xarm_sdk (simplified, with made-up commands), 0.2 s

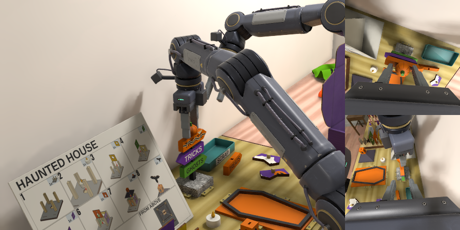R 595 -166 236, -1 67 -74, 100 0 0, 34. L 593 -42 182, -1 1 -100, 24 -97 -1, 50. Base. Camera -208 1091 803, 56 -74 -38, -81 -59 -5
right.set_servo_cartesian([595.1, -165.6, 236.1, -179.8, -42.3, 90.1])
right.set_gripper_position(263)
left.set_servo_cartesian([592.8, -41.6, 181.9, -179.6, 0.2, 13.7])
left.set_gripper_position(390)
base.move(0.0, 0.0, 0.0)

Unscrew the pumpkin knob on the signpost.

left.set_servo_cartesian([593.2, -41.5, 182.1, -179.6, 0.3, -9.3])
base.move(0.0, 0.2, 0.0)
